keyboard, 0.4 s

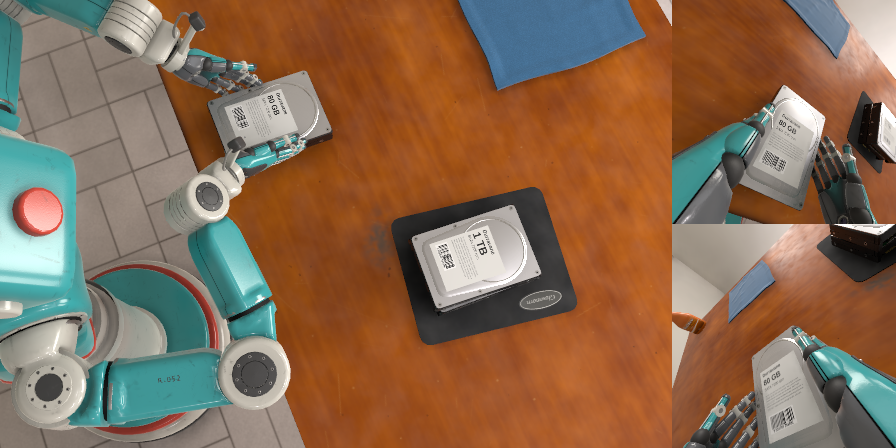R -97 884 365, -4 18 98, 80 59 -8, 20, tips 37 68 49, 17 95 63, 3 103 65, -12 98 62, -26 82 55. L -124 877 385, 60 23 -77, -38 -76 -53, 20, tips 36 -69 49, 17 -94 64, 4 -104 63, -12 -99 60, -27 -82 54. Camera 1729, 0 97 25, 100 0 0

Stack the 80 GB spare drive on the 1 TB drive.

R> d32 r9 s22 e1 x15 middle -1 -1 1 ring 0 -2 1 little 0 0 1 L> d29 r11 s20 k3 l3 x3 index 1 0 -1 middle 0 2 2 ring 1 0 1
